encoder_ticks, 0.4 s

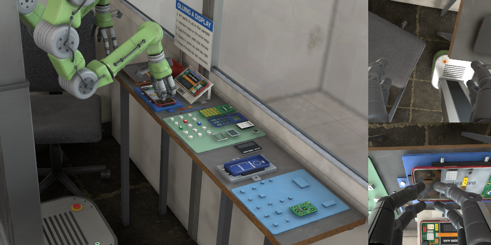R joints -15 -26 37 103 132 124 60, 425 -124 44, 26 -1 -97, 0 100 -1, 12, tips 18 -14 147, 18 14 147, -18 14 146, -18 -14 147. L joints 23 -37 62 90 66 -155 140, 352 314 78, 0 0 -100, 12 -99 0, 126, tips 18 74 147, 18 -74 147, -18 -74 147, -18 74 147. Torso joints 737. Base. Camera -406 -1742 961, 43 76 -49, 88 -47 5
1878,1757,2466,3222,3555,3459,2736,12,18,-14,147,18,14,147,-18,14,146,-18,-14,147,2313,1632,2750,3076,2802,284,3636,126,18,74,147,18,-74,147,-18,-74,147,-18,74,147,737,0,0,2048

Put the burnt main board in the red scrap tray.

1883,1762,2446,3220,3578,3429,2753,12,18,-14,147,18,14,146,-18,14,146,-18,-14,146,2313,1632,2750,3076,2802,284,3636,126,18,74,147,18,-74,147,-18,-74,147,-18,74,147,737,0,0,2048
